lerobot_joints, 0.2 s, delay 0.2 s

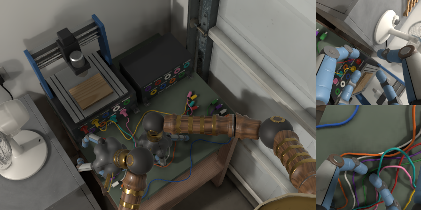R joints 39 55 -93 85 55 -84 57, 690 -150 820, 0 1 -100, 99 -15 0, 13, tips 0 -16 163, 146 0 157, 0 16 162, -146 0 157. L joints 15 28 -55 111 -23 -106 -58, 737 87 1061, 67 34 -66, -15 93 33, 62, tips 0 41 179, 41 0 179, 0 -41 179, -41 0 179. Torso joints 451. Base. Camera 157 167 2301, 42 -27 -87, -58 -81 -3
{"right_j1.pos": 38.8, "right_j2.pos": 54.5, "right_j3.pos": -92.8, "right_j4.pos": 84.7, "right_j5.pos": 54.8, "right_j6.pos": -83.9, "right_j7.pos": 57.0, "right_grip.pos": 6, "right_thumb_x.pos": 0.0, "right_thumb_y.pos": -16.2, "right_thumb_z.pos": 162.6, "right_index_x.pos": 146.2, "right_index_y.pos": 0.0, "right_index_z.pos": 157.4, "right_middle_x.pos": 0.2, "right_middle_y.pos": 16.0, "right_middle_z.pos": 161.8, "right_ring_x.pos": -146.1, "right_ring_y.pos": -0.1, "right_ring_z.pos": 157.5, "left_j1.pos": 15.0, "left_j2.pos": 28.0, "left_j3.pos": -55.0, "left_j4.pos": 111.0, "left_j5.pos": -22.7, "left_j6.pos": -105.6, "left_j7.pos": -58.4, "left_grip.pos": 32, "left_thumb_x.pos": 0.0, "left_thumb_y.pos": 40.7, "left_thumb_z.pos": 178.9, "left_index_x.pos": 41.3, "left_index_y.pos": -0.3, "left_index_z.pos": 178.7, "left_middle_x.pos": 0.0, "left_middle_y.pos": -40.6, "left_middle_z.pos": 178.6, "left_ring_x.pos": -40.6, "left_ring_y.pos": -0.2, "left_ring_z.pos": 178.8, "t1.pos": 451.5, "forward.pos": 0.0, "left.pos": 0.0, "turn_left.pos": 0.0}

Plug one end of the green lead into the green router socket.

{"right_j1.pos": 38.8, "right_j2.pos": 54.5, "right_j3.pos": -92.9, "right_j4.pos": 84.6, "right_j5.pos": 54.9, "right_j6.pos": -83.9, "right_j7.pos": 57.0, "right_grip.pos": 0, "right_thumb_x.pos": 0.0, "right_thumb_y.pos": -8.1, "right_thumb_z.pos": 162.6, "right_index_x.pos": 146.3, "right_index_y.pos": 0.0, "right_index_z.pos": 157.7, "right_middle_x.pos": 0.1, "right_middle_y.pos": 9.9, "right_middle_z.pos": 162.6, "right_ring_x.pos": -146.0, "right_ring_y.pos": -0.1, "right_ring_z.pos": 157.6, "left_j1.pos": 15.0, "left_j2.pos": 28.0, "left_j3.pos": -55.0, "left_j4.pos": 111.0, "left_j5.pos": -22.7, "left_j6.pos": -105.6, "left_j7.pos": -58.4, "left_grip.pos": 32, "left_thumb_x.pos": 0.0, "left_thumb_y.pos": 40.3, "left_thumb_z.pos": 178.9, "left_index_x.pos": 41.4, "left_index_y.pos": -0.3, "left_index_z.pos": 178.7, "left_middle_x.pos": 0.0, "left_middle_y.pos": -40.8, "left_middle_z.pos": 178.6, "left_ring_x.pos": -40.7, "left_ring_y.pos": -0.2, "left_ring_z.pos": 178.7, "t1.pos": 451.4, "forward.pos": 0.0, "left.pos": 0.0, "turn_left.pos": 0.0}
